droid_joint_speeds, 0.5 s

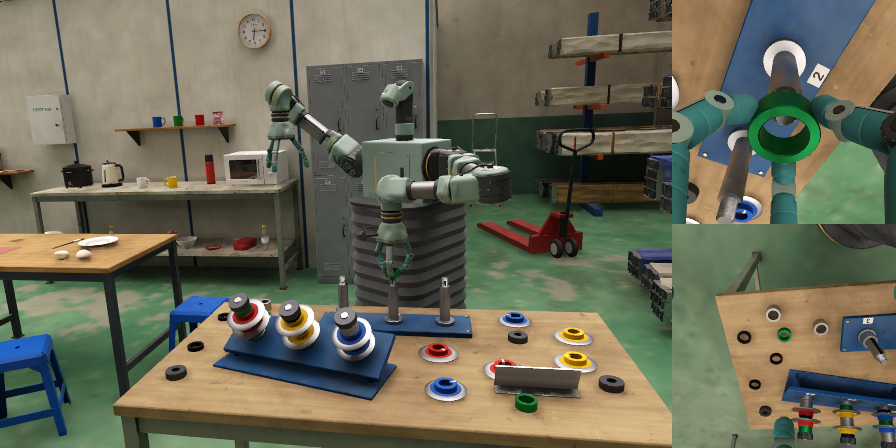R joints -28 133 56 112 -85 111 107, 373 -257 462, 0 0 -100, 0 100 0, 142, tips 0 -82 147, 71 41 147, -71 41 147. L joints 88 53 -95 130 -128 103 -44, 377 224 175, 0 0 -100, 0 -100 0, 39, tips 0 27 146, 24 -13 146, -24 -14 146. Torso joints 440. Base. Camera 1517 1171 647, -68 -70 -21, -71 70 -5

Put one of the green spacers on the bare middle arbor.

[0.00, 0.00, 0.00, 0.00, 0.00, 0.00, 0.00, 0.00, 0.000, 0.000, 0.000, 0.000, 0.000, 0.000, 0.000, 0.000, 0.000, -0.08, 0.00, -0.03, -0.02, -0.07, -0.06, 0.02, 0.83, 0.000, 0.000, 0.000, 0.000, 0.000, 0.000, 0.000, 0.000, 0.000, 0.000, 0.000, 0.000, 0.000]
